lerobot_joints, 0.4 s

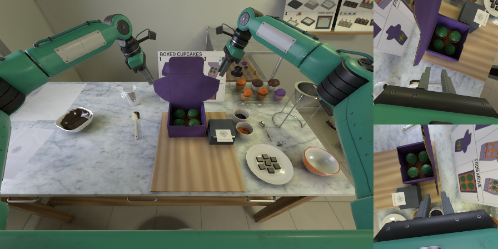R joints 94 24 -84 54 106 -88 -61, 774 -160 286, -1 35 -94, 100 2 0, 26. L joints 94 34 -84 77 103 -83 -36, 709 157 285, 6 -33 -94, -98 -18 0, 26. Torso joints 743. Base. Head 0 48. Camera 135 1 632, 67 0 -74, 0 -100 0
{"right_j1.pos": 94.0, "right_j2.pos": 24.5, "right_j3.pos": -84.1, "right_j4.pos": 54.1, "right_j5.pos": 106.2, "right_j6.pos": -88.0, "right_j7.pos": -60.5, "right_grip.pos": 24, "left_j1.pos": 94.0, "left_j2.pos": 34.4, "left_j3.pos": -84.2, "left_j4.pos": 77.2, "left_j5.pos": 103.0, "left_j6.pos": -82.8, "left_j7.pos": -36.3, "left_grip.pos": 24, "t1.pos": 743.2, "forward.pos": 0.0, "left.pos": 0.0, "turn_left.pos": 0.0, "pan.pos": -0.1, "tilt.pos": 47.9}

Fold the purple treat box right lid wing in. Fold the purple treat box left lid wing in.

{"right_j1.pos": 93.8, "right_j2.pos": 24.7, "right_j3.pos": -84.2, "right_j4.pos": 54.6, "right_j5.pos": 106.1, "right_j6.pos": -87.7, "right_j7.pos": -60.4, "right_grip.pos": 24, "left_j1.pos": 93.3, "left_j2.pos": 25.9, "left_j3.pos": -83.2, "left_j4.pos": 57.6, "left_j5.pos": 104.8, "left_j6.pos": -86.9, "left_j7.pos": -56.5, "left_grip.pos": 24, "t1.pos": 747.0, "forward.pos": 0.0, "left.pos": 0.0, "turn_left.pos": 0.0, "pan.pos": -0.1, "tilt.pos": 47.9}
